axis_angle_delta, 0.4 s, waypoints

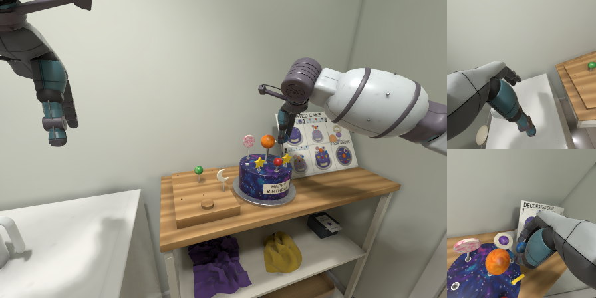R 654 -607 210, 17 -7 -98, 48 -87 14, 30, tips 22 32 153, 30 82 154, 6 83 154. L 694 14 323, 0 0 -100, -100 0 0, 119, tips 21 14 152, 30 -130 154, 6 -130 154. Camera 251 -53 402, 77 -53 -35, -57 -82 0

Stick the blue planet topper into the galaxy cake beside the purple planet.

right position: 0.0 0.0 -2.5; rotation: -0.41 0.91 0.05 0.3; gripper: 1.5; thumb: 0.1 0.7 -0.1; index: 0.0 -0.5 -0.2; middle: 0.0 -0.3 -0.1
left position: 0.0 0.0 0.0
